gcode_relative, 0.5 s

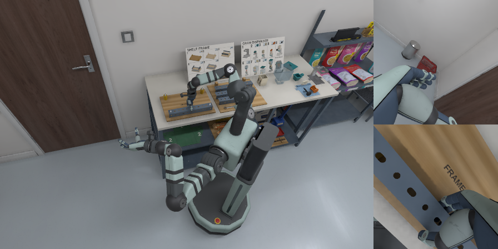R 449 -179 873, -48 41 -77, 58 -51 -64, 26, tips 13 18 104, 19 57 105, 4 57 105, -10 55 102. L 463 396 1181, 93 -38 -5, -34 -88 34, 81, tips 13 10 103, 18 -89 104, 3 -89 105, -11 -90 102. Base. Camera -112 813 2081, 32 -55 -77, -83 -55 4

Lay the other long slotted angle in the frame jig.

T1 G91 G1 X17.2 Y-14.4 Z14.4 A0.2 B-0.4 C0.0 S40.3
T1 M100 (thumb) -0.1 0.2 0.2
T1 M100 (index) 0.4 1.5 0.2
T1 M100 (middle) 0.0 4.2 0.0
T1 M100 (ring) -1.0 8.9 0.0
